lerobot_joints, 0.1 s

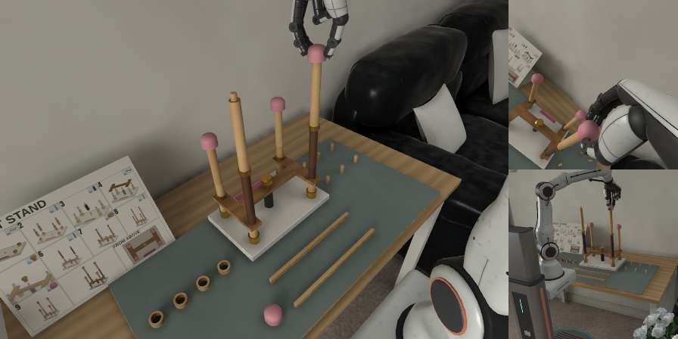R joints 34 0 84 3 81 -69, 555 -209 520, 0 0 -100, 99 14 0, 34, tips 21 38 176, 34 93 177, 9 93 177, -14 61 80, -31 60 72. Torso joints 496. Base. Camera 84 351 781, 62 -45 -65, -65 -76 -9
{"j1.pos": 34.2, "j2.pos": -0.2, "j3.pos": 84.5, "j4.pos": 2.7, "j5.pos": 80.9, "j6.pos": -68.8, "grip.pos": 25, "thumb_x.pos": 21.3, "thumb_y.pos": 37.7, "thumb_z.pos": 176.1, "index_x.pos": 33.6, "index_y.pos": 93.1, "index_z.pos": 177.5, "middle_x.pos": 9.0, "middle_y.pos": 93.2, "middle_z.pos": 177.2, "ring_x.pos": -14.4, "ring_y.pos": 61.2, "ring_z.pos": 79.7, "little_x.pos": -31.2, "little_y.pos": 59.7, "little_z.pos": 72.4, "t1.pos": 496.0, "forward.pos": 0.0, "left.pos": 0.0, "turn_left.pos": 0.0}

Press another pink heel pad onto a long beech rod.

{"j1.pos": 34.2, "j2.pos": 0.2, "j3.pos": 84.5, "j4.pos": 2.2, "j5.pos": 81.4, "j6.pos": -68.9, "grip.pos": 14, "thumb_x.pos": 25.3, "thumb_y.pos": 72.0, "thumb_z.pos": 165.3, "index_x.pos": 31.2, "index_y.pos": 76.4, "index_z.pos": 172.5, "middle_x.pos": 8.7, "middle_y.pos": 76.7, "middle_z.pos": 171.6, "ring_x.pos": -14.5, "ring_y.pos": 61.8, "ring_z.pos": 78.9, "little_x.pos": -30.2, "little_y.pos": 59.1, "little_z.pos": 72.1, "t1.pos": 494.8, "forward.pos": 0.0, "left.pos": 0.1, "turn_left.pos": 0.0}
